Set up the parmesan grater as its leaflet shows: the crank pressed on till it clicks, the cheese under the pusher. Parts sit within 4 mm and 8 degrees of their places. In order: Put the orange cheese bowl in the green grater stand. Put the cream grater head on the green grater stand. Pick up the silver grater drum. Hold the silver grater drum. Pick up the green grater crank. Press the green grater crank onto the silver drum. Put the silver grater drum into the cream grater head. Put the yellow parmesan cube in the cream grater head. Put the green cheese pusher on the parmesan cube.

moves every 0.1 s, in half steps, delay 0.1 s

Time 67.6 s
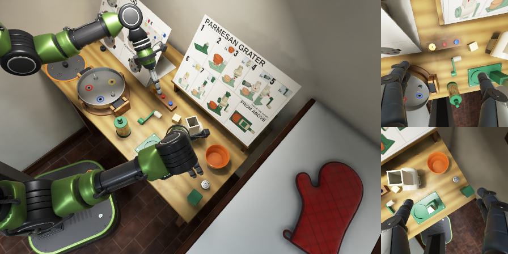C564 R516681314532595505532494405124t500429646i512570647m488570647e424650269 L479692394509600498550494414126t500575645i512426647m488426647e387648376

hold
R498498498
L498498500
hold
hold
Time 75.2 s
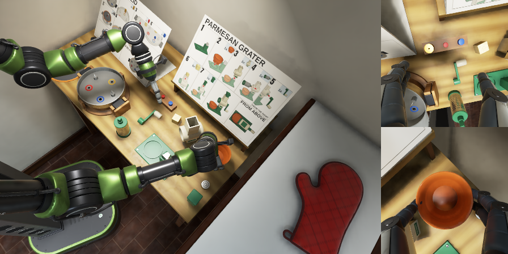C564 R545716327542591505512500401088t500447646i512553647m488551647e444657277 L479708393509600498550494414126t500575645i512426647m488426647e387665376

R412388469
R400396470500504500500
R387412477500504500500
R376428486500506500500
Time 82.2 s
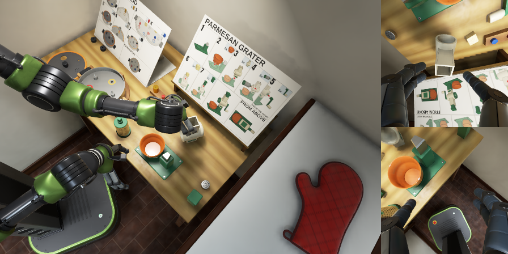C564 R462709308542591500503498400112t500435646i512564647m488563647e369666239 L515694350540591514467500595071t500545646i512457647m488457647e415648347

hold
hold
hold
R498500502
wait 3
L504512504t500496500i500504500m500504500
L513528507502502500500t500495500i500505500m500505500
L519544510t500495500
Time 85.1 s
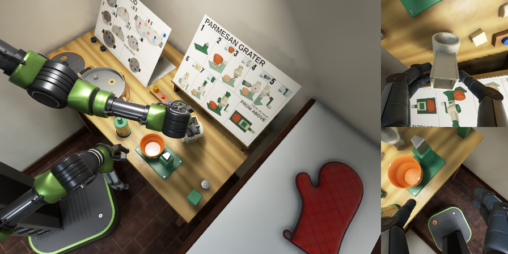C564 R462709308542591500503498400112t500435646i512564647m488563647e369666239 L520705352540591514468500595048t500533645i512468647m488468647e420644347

Lt500500501i500501500m500504500
Lt500490497i500509498m500509498
Lt500476491i500519495m500518495
Lt500467485i500526491m500525491
L496488502t500470487i500525492
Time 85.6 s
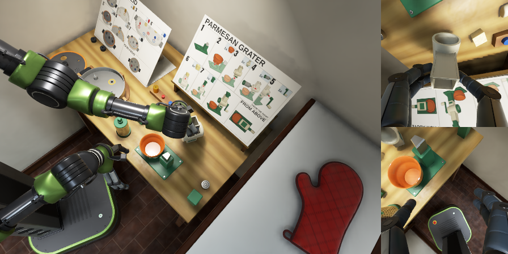C564 R462709308542591500503498400112t500435646i512564647m488563647e369666239 L520705352540591514468499595039t500528644i512472646m488472646e420644347

L496470502t500470488i500526492m500526492
L494442499500506500500t500471489m500525492
L491412493500518500500i500525492
L484396485500532500500
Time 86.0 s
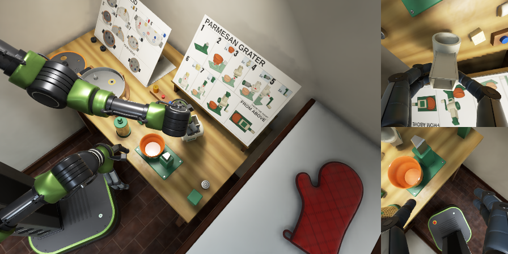C564 R462709308542591500503498400112t500435646i512564647m488563647e369666239 L520702352540591514468500595038t500526644i512472646m488472646e419644347

L478392480500546498500t500472489
L472400477500554500500t500473489i500524492m500524492
L467410473502560500500
L467420469502562500500t500473490
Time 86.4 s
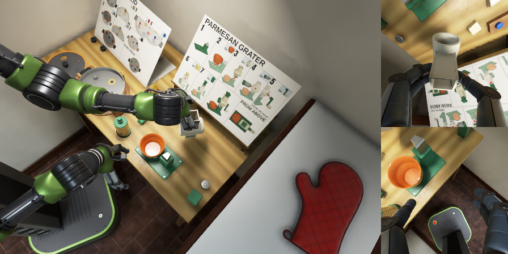C564 R462709308542591500503498400112t500435646i512564647m488563647e369666239 L518686349542591505489500599038t500526644i512472646m488472646e413650348

L464428465502562498500
L460440460500562500500
L451456453500562500500
L446472443500562500500
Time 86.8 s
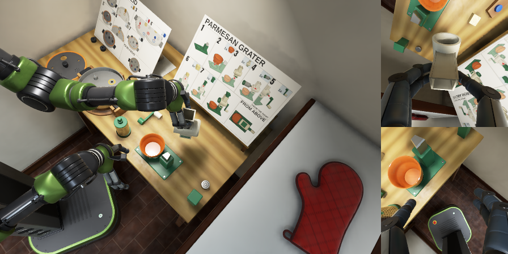C564 R462709308542591500503498400112t500435646i512564647m488563647e369666239 L513675343541591491522499597038t500526644i512472646m488472646e407655349

L439486438500562500500
L437496432500560498500
L435504430500558498500
L443514437500546500500
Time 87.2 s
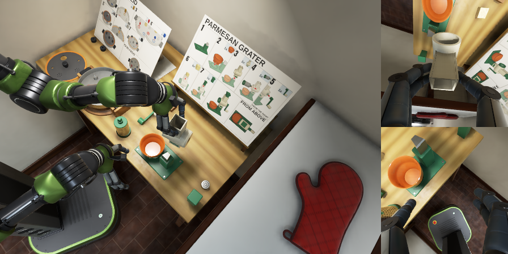C564 R462709308542591500503498400112t500435646i512564647m488563647e369666239 L505672335536591480550499587038t500526644i512472646m488472646e400659350

L459526456500530500500
L475528476
L489520491498506500500
hold
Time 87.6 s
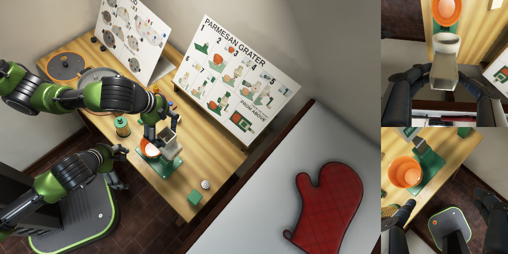C564 R461709308542591500503498400112t500435646i512564647m488563647e369666239 L497675325531591472570499572038t500526644i512472646m488472646e393663350

hold
hold
hold
L496508500498500500500
L498518500496502500500
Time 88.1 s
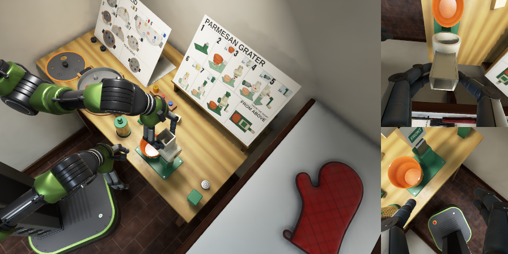C564 R462709308542591500503498400112t500435646i512564647m488563647e369666239 L497677325530591471570499571038t500526644i512472646m488472646e392663350

L498528502
L498530502
L498532502498500500500
L498530500
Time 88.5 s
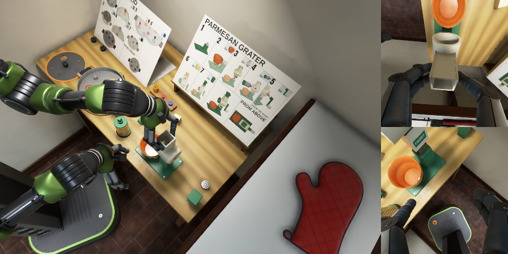C564 R462709308542591500503498400112t500435646i512564647m488563647e369666239 L497680324530590469571501570038t500526644i512472646m488472646e391664351

L498530500
L496526500
L496518502
hold
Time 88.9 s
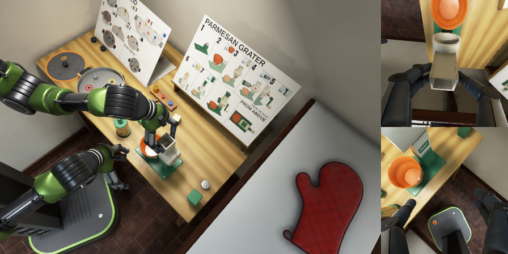C564 R462709308542591500503498400112t500435646i512564647m488563647e369666239 L497686324529590469571502571038t500526644i512472646m488472646e390664351

hold
Lt500474490
hold
L498500500
Rt500504500i500496500m500496500 L498502500t500480494i500518495m500518495
Rt500512500i500488500m500488500 Lt500493499i500506499m500506499
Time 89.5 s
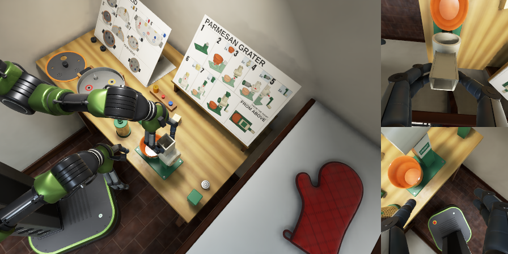C564 R462709308542591500503498400111t500435646i512564647m488563647e369666239 L497687325529590469571501571038t500527644i512472646m488472646e389664352

Ri500488500m500488500 Lt500501500i500499500m500499500
Rt500511500i500489500m500489500 Lt500502500i500498500m500498500
Rt500504500i500497500m500497500 Lt500503500i500497500m500497500
Rt500502500i500497500m500498500 L498500500t500504500i500496500m500496500
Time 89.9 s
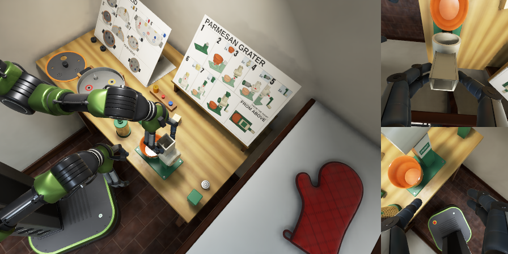C564 R462709308542591500503498400085t500448646i512550647m488550647e370666239 L497687325529590469571501571043t500529644i512469646m488469647e389664352

Rt500503500i500497500m500497500 Lt500509501i500492500m500492500
Rt500509500i500492500m500492500 Li500494500
Rt500502500i500498500m500498500 Lt500506501m500496500
Ri500501500m500501500
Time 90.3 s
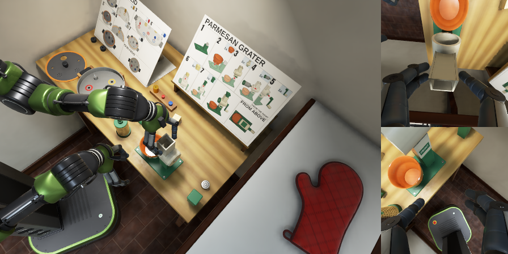C564 R462709308542591500503498400074t500454646i512545647m488545647e369666239 L497687325529590469571501571058t500537645i512463646m488462647e389665352

hold
Lt500501500
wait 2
R496498504 L496496502
R490492519500494500500 L493482507
R484484538500486500500 L487464515498500500500
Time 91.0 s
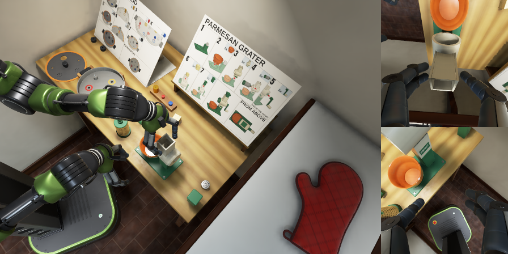C564 R461709309542591500503498400079t500452646i512547647m488547647e370666239 L497687325529590469571501571060t500539646i512462646m488462647e389664352

R473476567500470500500 L486440536490500503500
R463472592500456500500 L486424558481498508500
R455476611500444500500 L497422585465496514500
R452482619502438500500 L509434606452494519500
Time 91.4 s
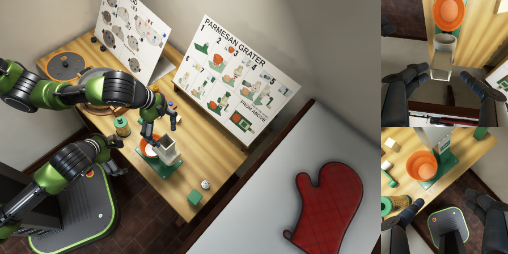C564 R457706319542591506519498402079t500452646i512548647m488547647e374667239 L495678330528589464570507571060t500539646i512462646m488462647e390664353

R448490624502434502500 L518452617442492522500
R450496624502434502500 L520466619436490523500
R454506621502440502500 L520478619436490523500
R461516612502450502500 L520488619436490523500
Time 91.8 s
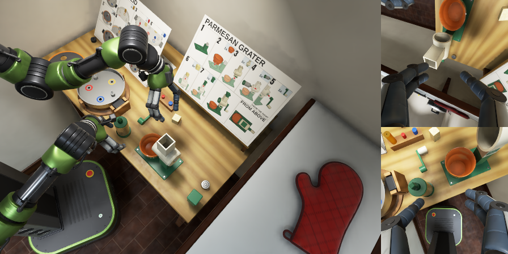C564 R450704339537590521551499414079t500451646i512548647m488547647e384670245 L498670347520576439564537567060t500539646i512462646m488462647e397661363

R475526587502466502500 L520494619436492523500
R490532557 L522498620434492523500
R499526528 L522500622436490523500
R501516512 L522500622442490520500
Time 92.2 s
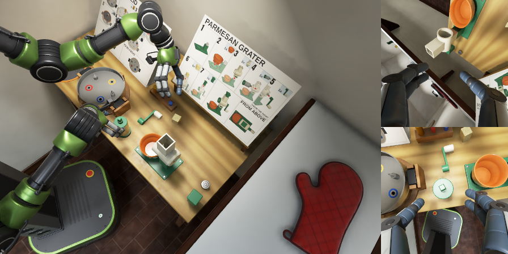C564 R446708352532591528566499425079t500451646i512548647m488547647e392671253 L501669365515553416555566551060t500539646i512462646m488462647e404656376

L519500605453492517500
R498500500500500500500 L512500581467494511500
L507498548
hold
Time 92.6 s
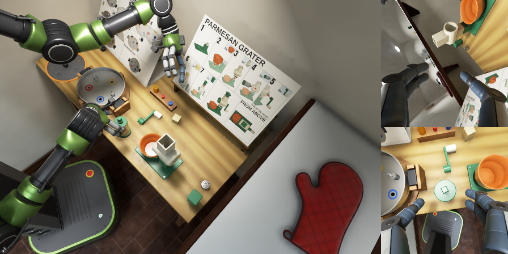C564 R447710354532591528566500425079t500451646i512548647m488547647e392672254 L504669381515531406546582534060t500539646i512462646m488462647e410648389

hold
hold
hold
hold
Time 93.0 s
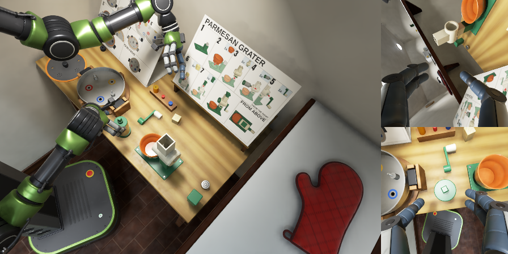C564 R447710353532591528566500425079t500451646i512548647m488547647e392672254 L505669383515529406546582533060t500539646i512462646m488462647e411647391

hold
hold
L500500496
hold
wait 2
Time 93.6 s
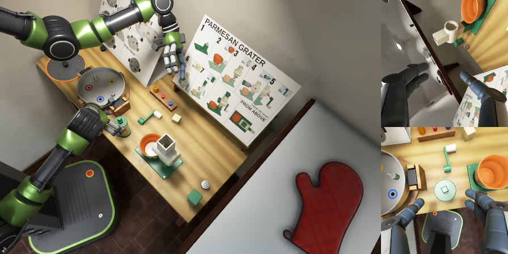C564 R447710353532591528566500425079t500451646i512548647m488547647e392672254 L505669383515530406546582533060t500539646i512462646m488462647e411647391

hold
R504514502t500505500i500495500m500495500
R511530507
R517546510i500495500m500495500
R520552514t500505500i500495500m500495500
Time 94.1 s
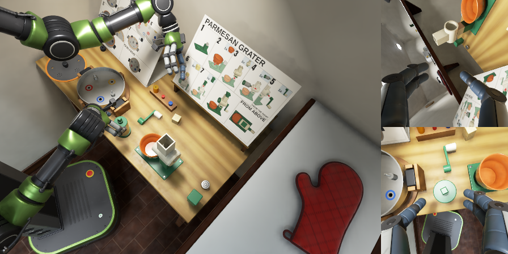C564 R448713354532591528566500425071t500455646i512544647m488544647e393672254 L505669383515530406546582533060t500539646i512462646m488462647e411647391

R517550512i500497500m500497500
R515540511i500498500m500498500
R509526505t500505500i500496500m500496500
Rt500500499i500499500m500499500
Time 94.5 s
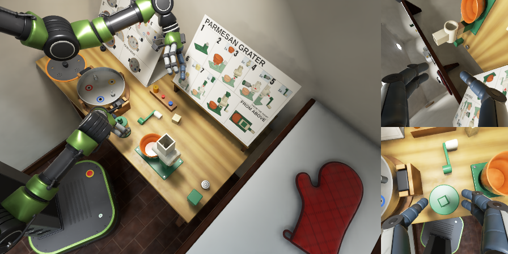C564 R450720356532591528566499425064t500459646i512541647m488540647e394672257 L505669383515530406546582533060t500539646i512462646m488462647e411647391

Rt500499500
hold
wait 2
Rt500504500i500496500m500496500 L476504504494498499500t500504500i500496500m500496500
Rt500508500i500493500m500494500 L449512511485494495500t500512500i500487500m500487500
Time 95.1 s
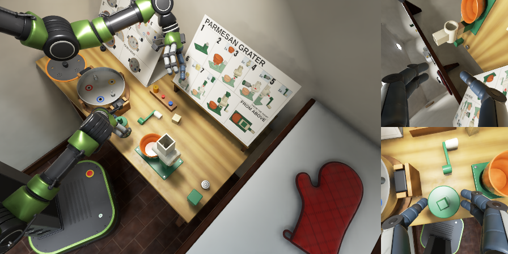C564 R451721356532591528566500425063t500459646i512539647m488539647e395672257 L505669383515530406546582533060t500539646i512462646m488462647e411647391

R498498500t500509498i500493499m500493499 L410526521471488493500t500513500i500487500m500487500
Rt500503500i500497500m500497500 L382536530457482488500
Rt500504500i500495500m500495500 L363540534446478485500
Rt500499500 L355542535440476484500i500498500m500498500
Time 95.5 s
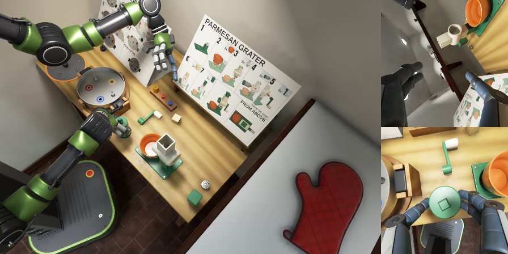C564 R451721356532591528566500425049t500467645i512533646m488533646e395672257 L497671385520521404547584528083t500551646i512451647m488451647e401655390

Rt500506499m500495499 L354542531442476484500
R500496498t500520494i500487497m500487497 L360540522446478485500
R500480498t500532489i500479494m500479494 L388530505461484488500
R500458496502500502500t500529490i500478494m500478494 L419518490475492492500
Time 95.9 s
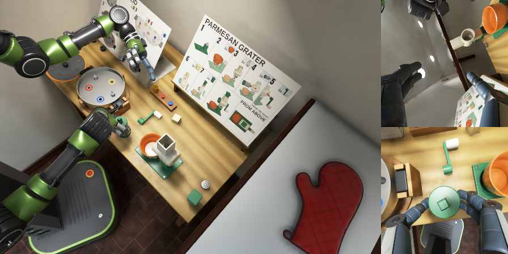C564 R451721357532591528566500425046t500468645i512531647m488531646e395672257 L472678391534486407552585506088t500553646i512448647m488448647e380665384

R499424492509504509500t500526491 L454506487
R498398484518510516500t500524492i500479494m500479494
R495384474529518527500t500522493i500481495m500480495
R495382466536524535500t500521494i500482495m500481495
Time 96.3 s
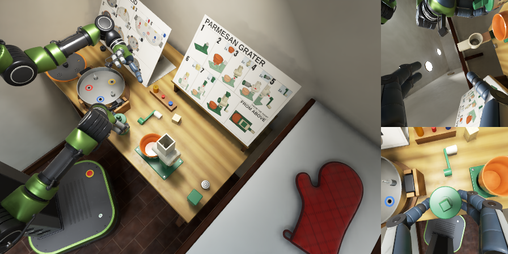C564 R451714356530591530566503425044t500470644i512531646m488531646e394672257 L463680390537475410555584499088t500553646i512448647m488448647e372668379

R492388461542526538500m500482495
R492394461544528540500t500520495i500483496m500482496 L498498496
R494400462544528542500
R496406464544528542500m500483496
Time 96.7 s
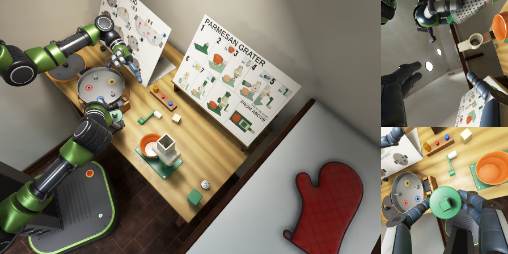C564 R450694351517587546551533420044t500470644i512531646m488531646e389671252 L462680390537475410555584498088t500553646i512448647m488448647e372668379

R501410466544528542500
R509414471544530542500
R529430485544530542500
R549450503544528542500t500519495i500484496m500484496
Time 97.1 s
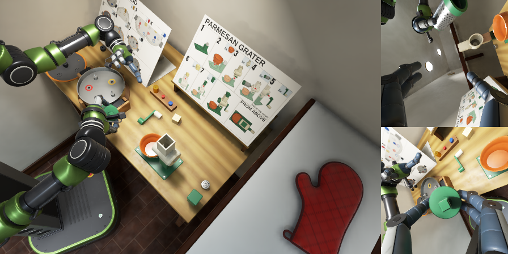C564 R449679346506576564528561426044t500470645i512531646m488531646e382670250 L462680390536475410555584498088t500553646i512448647m488448647e372668379

R567472527546528542500
R575488549546528542500
R581498564544530540500
R582502572542528538500
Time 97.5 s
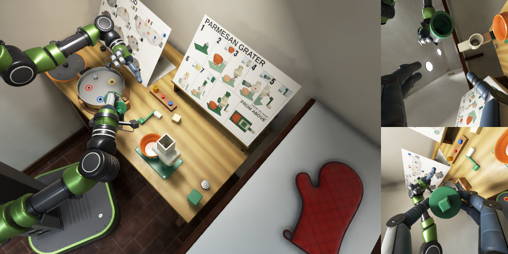C564 R458673350501559581500581441044t500470645i512531646m488531646e384671253 L462680390536475410555584499088t500553646i512448647m488448647e372668379

R571502565533524533500
R556502553525518524500
R533502533516512515500
R516500517
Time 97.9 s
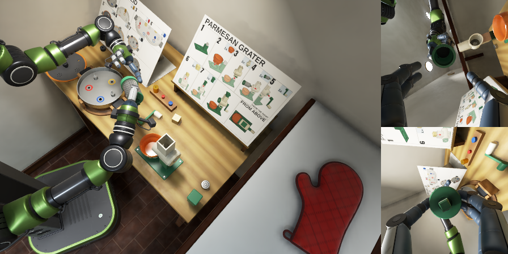C564 R469672360502543590479588458044t500470645i512531646m488531646e392672257 L462680390536475410555584499088t500553646i512448647m488448647e372668379

hold
hold
hold
hold
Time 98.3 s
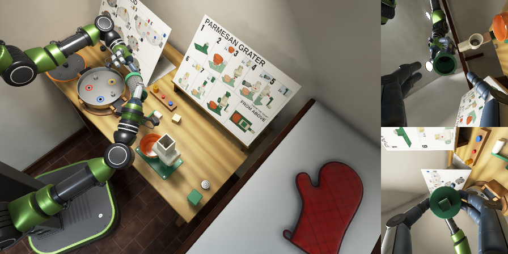C564 R472673363504539592473589463044t500470645i512531646m488531646e393672258 L462680390536475410555584499088t500553646i512448647m488448647e372668379

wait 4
L503496486502500498500t500495500i500505500m500505500
L509494473502500496500
L514490460502502496500t500495500i500505500m500505500
L518488456502502496500t500495500i500505500m500505500
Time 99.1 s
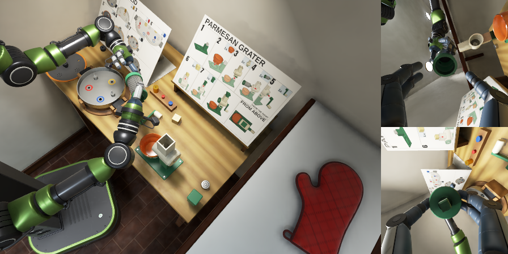C564 R472673363504539592473589463044t500470645i512531646m488531646e393672258 L463680389536475410555583499081t500550646i512451647m488451647e371669379

L516488458t500495500i500505500m500505500
L512490465t500495500i500505500m500505500
L506492477t500495500i500505500m500505500
Lt500495500i500505500m500505500
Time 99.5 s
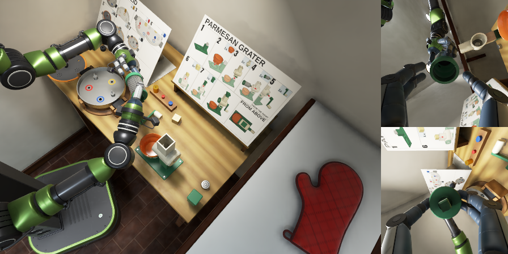C564 R473673363504539592473589463044t500470645i512531646m488531646e393672258 L466679382535475410557582499070t500544646i512457647m488457647e371669376

L499498494t500495500i500505500m500505500
Lt500495500i500505500m500505500
Lt500495500i500505500m500505500
Lt500495500i500505500m500505500
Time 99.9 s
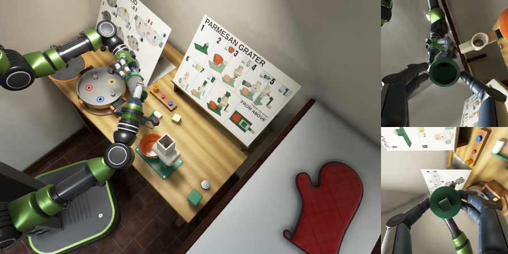C564 R472673363504539592473589463044t500470645i512531646m488531646e393672258 L466678381535475410557582499058t500538646i512463647m488463647e371669376

Lt500499500i500501500m500505500
Lt500493499i500505499m500505499
Lt500479495i500515497m500515497
L498498498t500467488i500525493m500524493
Lt500465486i500528492m500528492
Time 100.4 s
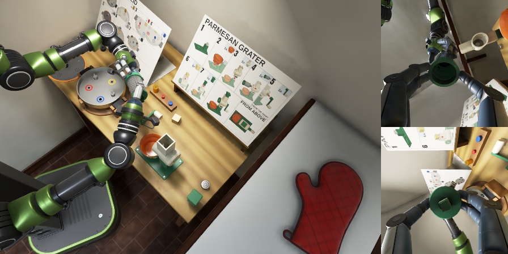C564 R472673363504539592473589463044t500470645i512531646m488531646e393672258 L466678381535475410557582499052t500534645i512465646m488466647e371669376

Lt500465487i500530492m500529492
Rt500514497i500488497m500488497 L502498500t500466487m500530491
Rt500505499i500496499m500496499 L516498502500498504500
Rt500499500i500501500m500501500 L539496508499498506500
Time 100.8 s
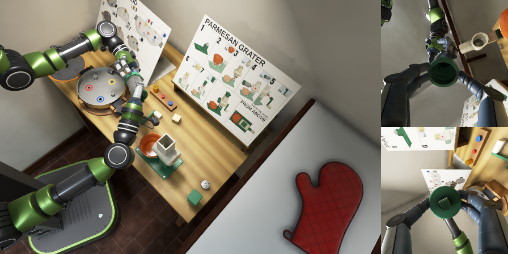C564 R472673363504539592473589463045t500469645i512531646m488531646e393672258 L466678381535475410557582499050t500533644i512465646m488466647e371669376

R498498496t500498500i500502500m500502500 L568492517499496510500
R498498496500500498500t500497500i500502500m500504500 L593484527497494514500
R497496490495500490500t500496500i500504500m500505500 L602466536498492516500
R496492484492502479500t500489500i500510500m500510500 L599446542498492518500
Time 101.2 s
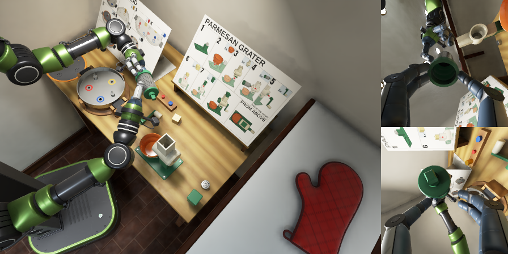C564 R473673363505539592474589463050t500467645i512534647m488534646e393672258 L477677384538476411552585499050t500533644i512465646m488466647e377667380

R493486473486504459500 L579422548498490516500
R492482463478508442500t500493501 L559404550498492518500
R489478455473508428500 L537392551496492517500
R489478451468508419500 L521390550498492516500
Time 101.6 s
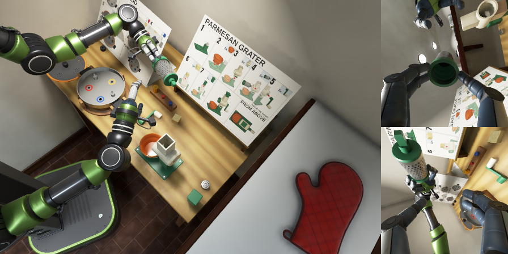C564 R472671359516544588493590456069t500456645i512543647m488543646e390672256 L490666392544478413544590500050t500533644i512465646m488466647e388662387

R491486453461506415500 L510406541497492512500
R494498460459502412500 L505428532497494510500
R496512482455496414500 L502456518
R496526502453488414500
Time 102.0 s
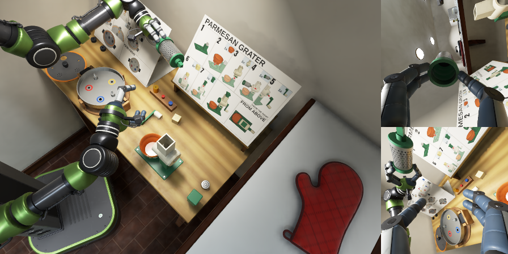C564 R472669351541548578530573439070t500456646i512543647m488543646e383671251 L492652399549480415537593500050t500533644i512465646m488466647e391659392

R498534518453484416500
R499536526453480416500
R499536528454476418500
R497534530454474418500
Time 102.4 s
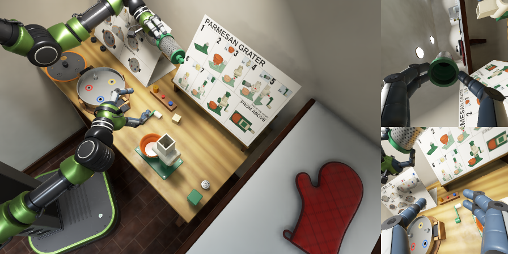C564 R472675354557544570561534429070t500456646i512543647m488543646e384670250 L493650399549480415536593499050t500533644i512465646m488466647e392658393

R499534528454470420500
R499534528454468420500
R501536526454466422500
R501534526454466422500
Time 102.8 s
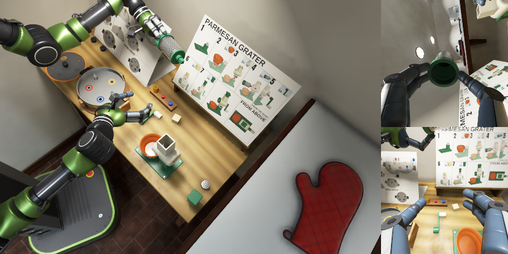C564 R473680359563534569576485437070t500456646i512543647m488543646e387671251 L492650399549480415536593499050t500533644i512465646m488466647e392658393

R502536524452464422500
R502536524452462424500
R504536524450458427500
R506536521451456429500
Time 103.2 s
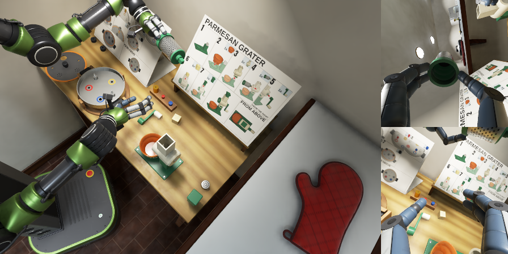C564 R473685363563526573572445458070t500456646i512543647m488543646e390671253 L492650399549480415536593499050t500533644i512465646m488466647e392658393

R506536519449456431500
R508536519447454431500
R510536517447452433500
R510538517445450437500
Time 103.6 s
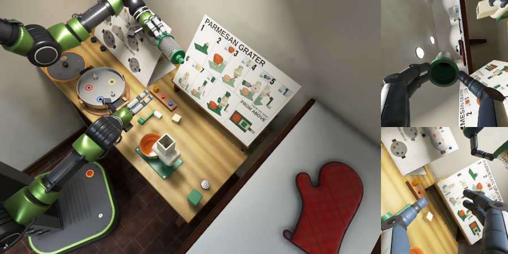C564 R474691366554524581549413493070t500456646i512543647m488543646e394672257 L492650399549480415536593499050t500533644i512465646m488466647e392658393

R512540517444450439500
R514540515440450442500
R514540515438448444500
R515540513436448448500
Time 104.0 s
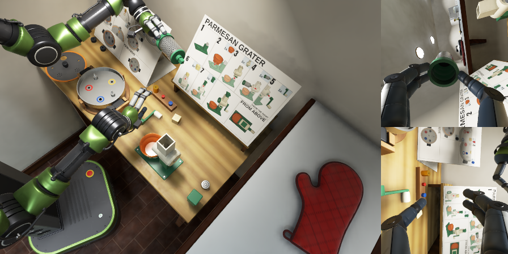C564 R476697370540533585514406530070t500456646i512543647m488543646e399672263 L492650399549480415536593499050t500533644i512465646m488466647e392658393

R515540513435446452500
R517542510431446457500
R517542510428446461500
R519544510426446465500
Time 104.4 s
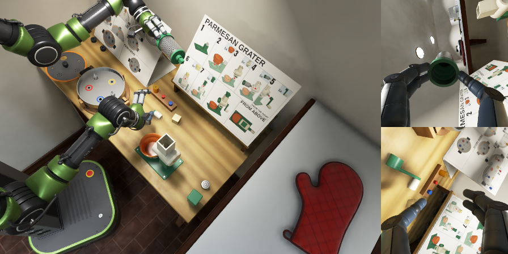C564 R478706372526556578471427562070t500456646i512543647m488543646e405671270 L492650399549480415536593499050t500533644i512465646m488466647e392658393

R519544512423448472500
R519546512421448476500
R518546514420452482500
R513546513420454488500
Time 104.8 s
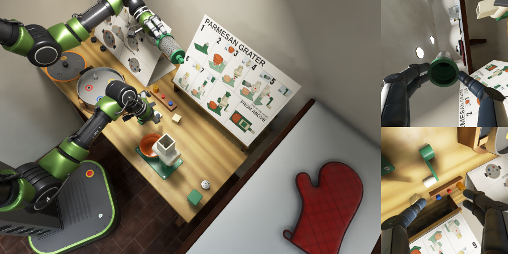C564 R482714374517581555442463572070t500456646i512543647m488543646e412668282 L492650399549480415536593499050t500533644i512465646m488466647e392658393

R509540511429462495500 Lt500467488i500530491
R507534507440470500500
R503526506452478503500
R502518502460484504500
